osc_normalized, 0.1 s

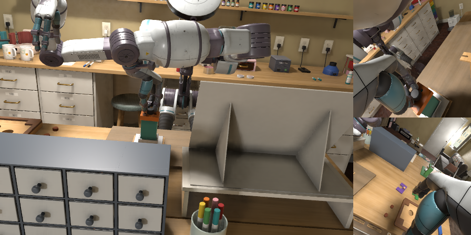R 477 -532 327, 0 0 -100, 100 0 0, 119, tips 21 -13 152, 30 130 154, 6 130 155. L 636 -132 161, 0 -1 -100, 89 -46 0, 2, tips 11 -48 150, 35 -76 155, 8 -66 151. Base. Camera 1611 -31 554, -92 0 -40, -3 100 8

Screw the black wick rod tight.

[0.000, 0.000, 0.000, 0.000, 0.000, 0.000, -1.00, 0.000, 0.000, 0.000, 0.000, 0.000, 0.000, 0.000, 0.000, 0.000, 0.000, 0.000, 0.000, 0.000, 0.000, 0.000, 0.99, -0.011, 0.066, 0.016, 0.005, -0.050, 0.010, 0.000, -0.043, 0.009, 0.000, 0.000, 0.000]
